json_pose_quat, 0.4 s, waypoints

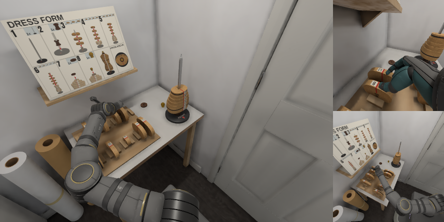R 678 -168 133, 65 -3 -76, -5 -100 0, 16, tips 13 19 104, 13 59 105, 6 36 62. Base. Camera -1 100 718, 52 -53 -67, -71 -71 0
{"arm": {"position": [0.678, -0.168, 0.133], "rotation": [0.007, 0.938, -0.022, 0.347], "gripper": 0.016, "thumb": [0.013, 0.019, 0.104], "index": [0.013, 0.059, 0.105], "middle": [0.006, 0.036, 0.062]}, "base": [0.000, 0.000, 0.000]}

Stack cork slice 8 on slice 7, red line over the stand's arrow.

{"arm": {"position": [0.696, -0.170, 0.094], "rotation": [0.007, 0.936, -0.020, 0.351], "middle": [0.005, 0.037, 0.062]}}
